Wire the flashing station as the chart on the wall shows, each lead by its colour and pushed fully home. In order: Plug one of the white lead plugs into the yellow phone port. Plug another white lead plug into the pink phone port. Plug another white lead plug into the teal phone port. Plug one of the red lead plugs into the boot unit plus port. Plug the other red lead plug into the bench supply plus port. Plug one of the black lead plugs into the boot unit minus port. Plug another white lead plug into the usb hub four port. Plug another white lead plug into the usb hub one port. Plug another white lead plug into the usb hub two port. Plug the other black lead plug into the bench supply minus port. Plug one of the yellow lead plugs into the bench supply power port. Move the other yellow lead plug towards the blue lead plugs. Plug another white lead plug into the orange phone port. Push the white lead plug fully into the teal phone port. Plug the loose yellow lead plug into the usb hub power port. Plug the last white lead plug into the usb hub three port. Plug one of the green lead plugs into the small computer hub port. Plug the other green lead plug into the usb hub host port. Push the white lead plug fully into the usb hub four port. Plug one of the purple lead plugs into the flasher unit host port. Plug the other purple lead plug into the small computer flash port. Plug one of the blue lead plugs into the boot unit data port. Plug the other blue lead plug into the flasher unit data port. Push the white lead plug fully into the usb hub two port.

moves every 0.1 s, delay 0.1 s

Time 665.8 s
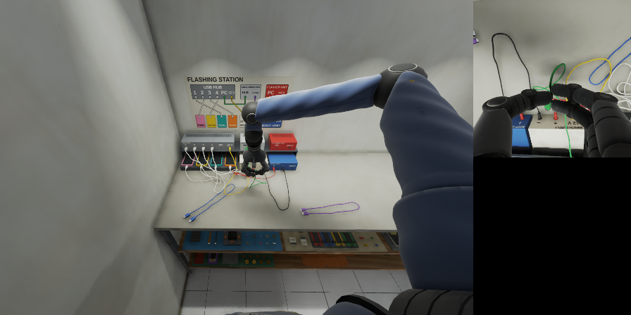C540 R522653398510599505401509514000t500488658i515507660m485509660e614533367

R442484513502490495500e436488519
R444488520502490496500e436489515
R449494527502491497500e436481509
R455497533503491497500e441482505
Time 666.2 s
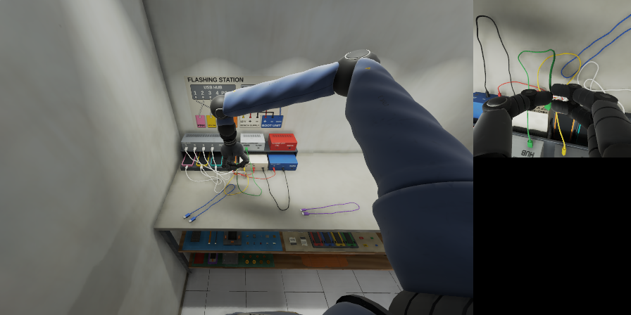C540 R497648406515598509401516499000t500488658i515507660m485509660e585526375

R459501539503492498500e440483502
R463505546503493498500e443491501
R471507549503495499500e454508503
R479511548503496500500e465519504
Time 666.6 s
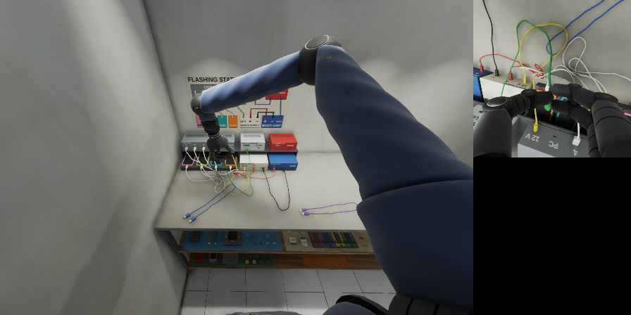C540 R481650425518597513403520488000t500488658i515507660m485509660e558519377

R489512543e473518503
R495511535502499500500
R498508525
R500506516
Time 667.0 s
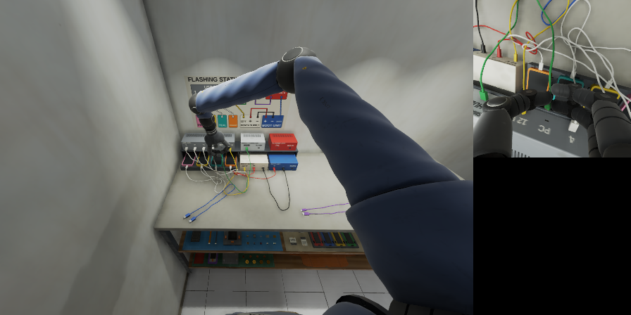C540 R476655442519597515403521486000t500488658i515507660m485509660e544525377

R501502508
hold
R500499499
hold
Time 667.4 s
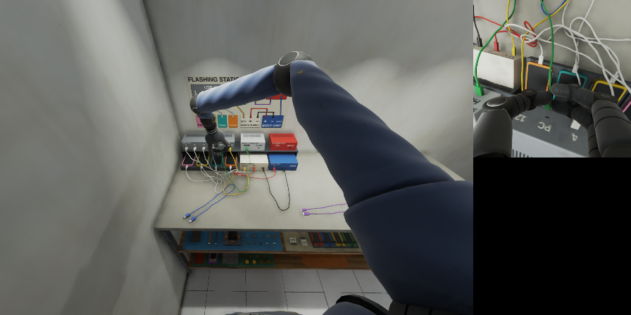C540 R476656446518597516403521486000t500488658i515507660m485509660e543527377

hold
R499500501502497498500
R499500503503494495500
R499500504504492494500
R499500504505491494500
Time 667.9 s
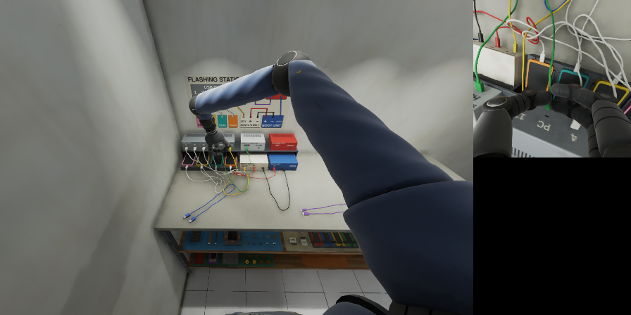C540 R476657447521596519405524482000t500488658i515507660m485509660e540527377

R499500504505492494500
R499500503504493495500
R499499501503496497500
hold
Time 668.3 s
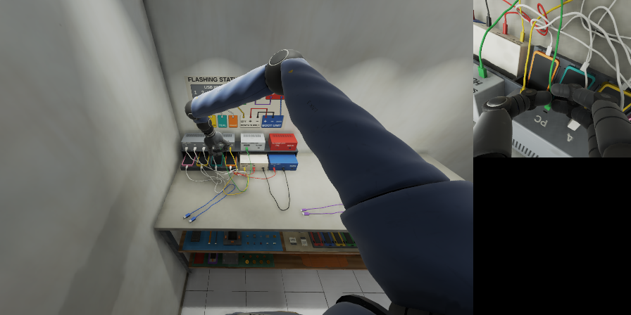C540 R476657449526593528410533472000t500488658i515507660m485509660e536526376

hold
hold
R499500502500501499500
R499501505500502499500
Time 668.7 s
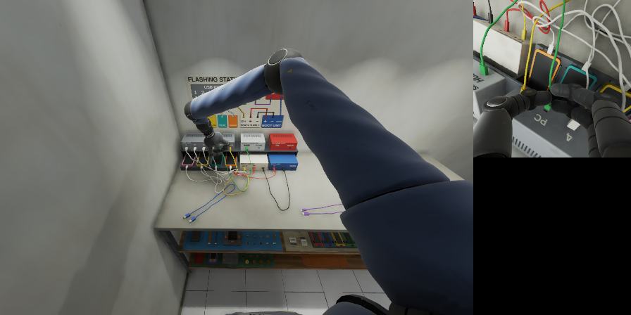C540 R476657450526592529410534472000t500488658i515507660m485509660e535525376

R499501504500502499500
R500500502
R500500501
R500500501
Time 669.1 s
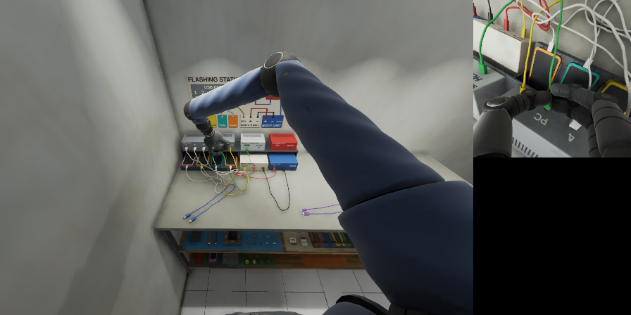C540 R476658452528592528410535474000t500488658i515507660m485509660e533527376

R500500501
R500499501
hold
hold
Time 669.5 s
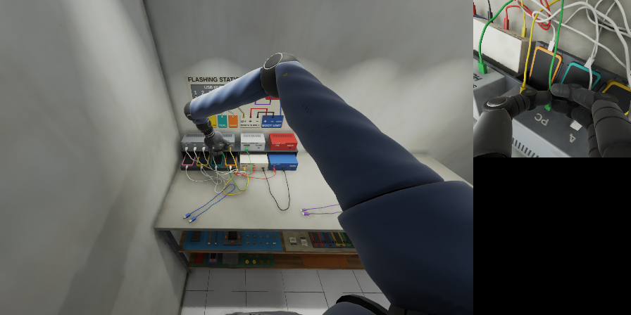C540 R476658452528592528410535474000t500488658i515507660m485509660e533528376

R499499499501500499500
R499499499501501498500
R500499499501501498500
hold
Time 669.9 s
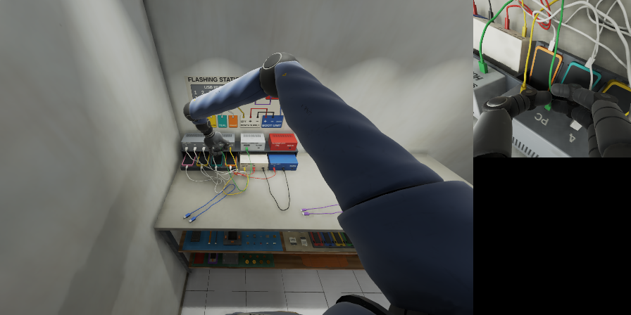C540 R476658452529591529411537474000t500488658i515507660m485509660e532528376

R500499500500500499500
hold
hold
hold
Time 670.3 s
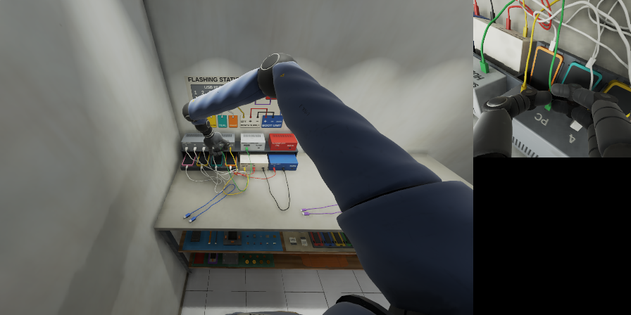C540 R476658452530591529411538474000t500488658i515507660m485509660e531528376

R500498501
hold
hold
hold
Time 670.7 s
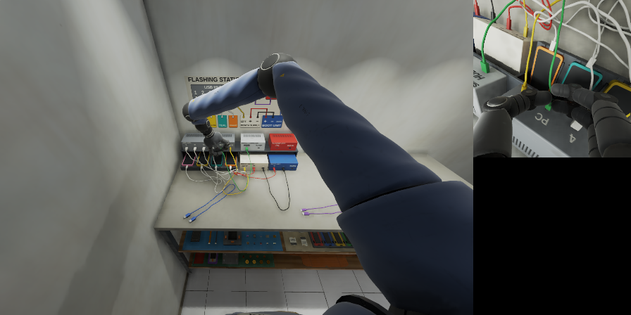C540 R476658452530591529411538474000t500488658i515507660m485510660e531528376

R500498502
hold
hold
R499499499
